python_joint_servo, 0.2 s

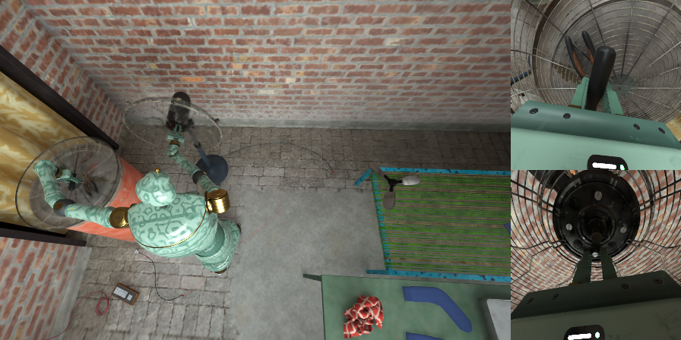R joints 52 -21 -36 40 -64 -60 138, 708 20 1059, 98 -21 4, 17 86 48, 18. L joints 107 76 -100 52 129 -114 13, 402 684 1083, 0 0 -100, 1 100 0, 26. Torso joints 379. Base. Camera -298 -416 2359, 40 -3 -91, -17 -98 -4
right.servo_j([0.914, -0.373, -0.629, 0.696, -1.110, -1.051, 2.402])
right.gripper.move(0.018)
left.servo_j([1.876, 1.331, -1.752, 0.906, 2.253, -1.994, 0.220])
left.gripper.move(0.026)
torso.move(0.379)
base.move(0.000, 0.000, 0.000)

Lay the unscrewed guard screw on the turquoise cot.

right.servo_j([0.916, -0.370, -0.640, 0.695, -1.103, -1.057, 2.304])
left.servo_j([1.877, 1.332, -1.751, 0.908, 2.253, -1.996, 0.222])
left.gripper.move(0.000)
